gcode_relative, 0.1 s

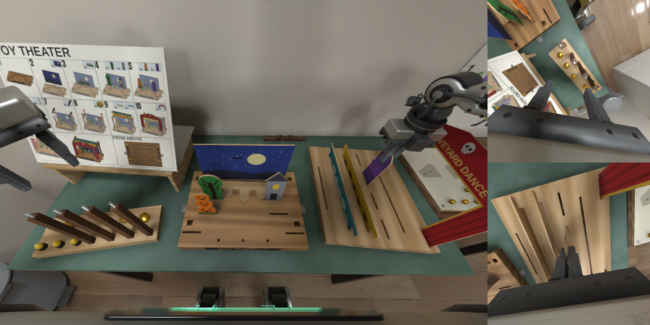R 444 -410 131, 0 0 -100, -9 -100 0, 3. L 289 330 286, 0 0 -100, -71 70 0, 60. Base. Head 0 52. Camera 115 0 531, 61 0 -79, 0 -100 0

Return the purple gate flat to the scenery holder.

T1 G91 G1 X0.0 Y0.0 Z-2.2 A0.0 B0.0 C0.0 S0.0
